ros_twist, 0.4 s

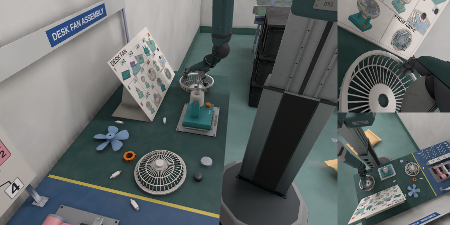R -52 -448 27, -3 1 -100, -23 -97 0, 96, tips 15 -23 116, 21 123 112, 5 121 113. Base. Camera 819 -56 608, -65 -43 -63, -52 85 -4

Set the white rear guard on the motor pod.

twist: {linear: {x: 0.000, y: 0.000, z: 0.000}, angular: {x: 0.00, y: 0.00, z: 0.00}}
gripper: {position: 0.096}
thumb: {thumb_x: 0.002, thumb_y: -0.028, thumb_z: -0.029}
index: {index_x: 0.001, index_y: 0.013, index_z: -0.009}
middle: {middle_x: -0.004, middle_y: 0.017, middle_z: -0.010}
cmd_vel: {linear: {x: 0.000, y: 0.000}, angular: {z: 0.000}}
